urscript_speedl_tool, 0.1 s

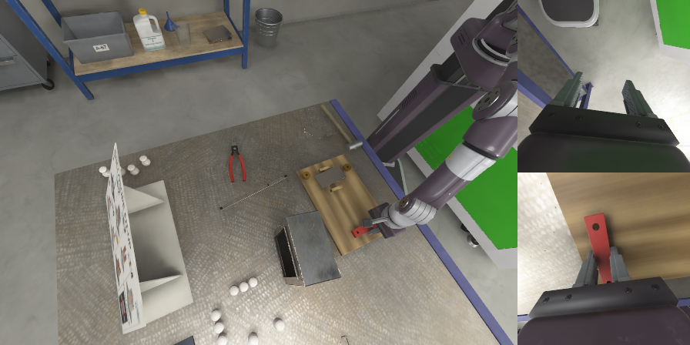R 456 726 165, 0 100 1, -39 -1 92, 25. L 1090 546 246, 0 100 1, 95 0 -30, 73. Base. Camera 755, 8 89 44, 100 -9 0

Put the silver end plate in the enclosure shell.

speedl(in_tool([-0.020, 0.011, -0.121, 0.00, 0.00, 0.18]), a=5) # right
rq_move(253) # right
speedl(in_tool([0.002, 0.000, -0.014, 0.00, 0.00, 0.00]), a=5) # left
rq_move(58) # left
set_base([0.000, 0.000, 0.00])
